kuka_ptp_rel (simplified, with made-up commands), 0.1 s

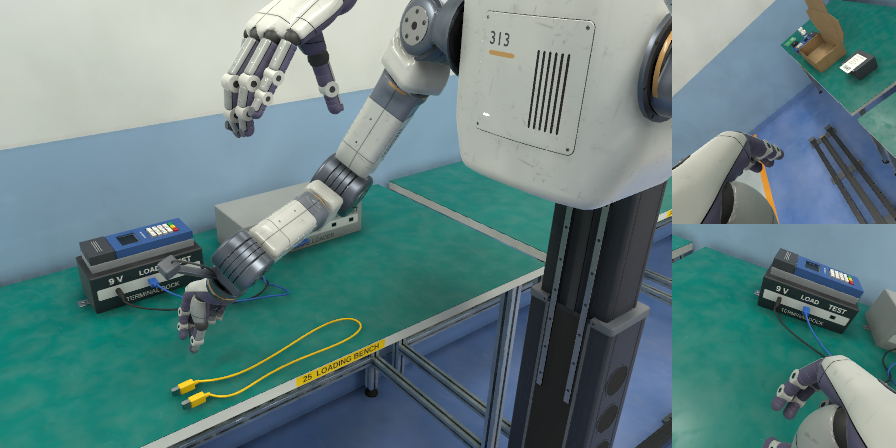R joints 12 30 -31 97 -7 -102 130, 487 -343 79, 30 -3 -95, -16 -99 -2, 24, tips 15 27 124, 24 66 125, 6 66 125, -10 40 66, -22 39 59. L joints 116 14 -86 111 -99 95 -84, 449 -46 526, 0 0 -100, -100 0 0, 96, tips 15 12 123, 21 -106 124, 4 -106 125, -13 -107 122, -28 -104 102. Torso joints 859. Base. Camera 742 472 677, -51 -75 -43, -82 57 -1

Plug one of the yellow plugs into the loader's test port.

R: PTP_REL {A1 1.20, A2 -0.68, A3 -2.50, A4 -1.78, A5 -1.29, A6 -0.12, A7 -1.69}
R: GRIP(24.0)
